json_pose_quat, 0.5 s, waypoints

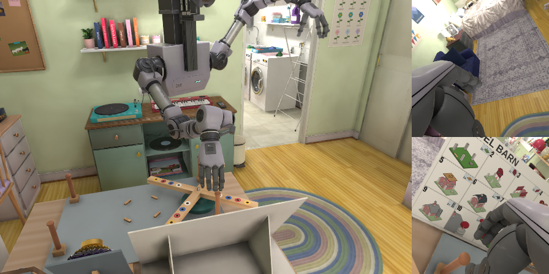R 696 -319 168, 4 -3 -100, 84 -55 5, 37, tips 15 21 124, 23 72 125, 5 73 125, -13 73 122, -34 73 110. L 499 402 567, 0 0 -100, -100 0 0, 96, tips 15 12 123, 26 -105 124, 5 -106 125, -16 -106 122, -40 -102 103. Base. Camera 1276 -794 678, -73 54 -42, 61 79 -3
{"right": {"position": [0.696, -0.319, 0.168], "rotation": [0.023, 0.879, 0.475, 0.011], "gripper": 0.037, "thumb": [0.015, 0.021, 0.124], "index": [0.023, 0.072, 0.125], "middle": [0.005, 0.073, 0.125], "ring": [-0.013, 0.073, 0.122], "little": [-0.034, 0.073, 0.110]}, "left": {"position": [0.499, 0.402, 0.567], "rotation": [0.000, -0.707, 0.707, 0.000], "gripper": 0.096, "thumb": [0.015, 0.012, 0.123], "index": [0.026, -0.105, 0.124], "middle": [0.005, -0.106, 0.125], "ring": [-0.016, -0.106, 0.122], "little": [-0.040, -0.102, 0.103]}, "base": [0.000, 0.000, 0.000]}

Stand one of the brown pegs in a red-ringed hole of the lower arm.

{"right": {"position": [0.696, -0.319, 0.149], "rotation": [0.024, 0.880, 0.475, 0.013], "thumb": [0.015, 0.020, 0.124], "index": [0.023, 0.073, 0.125], "ring": [-0.013, 0.072, 0.122], "little": [-0.033, 0.073, 0.110]}}
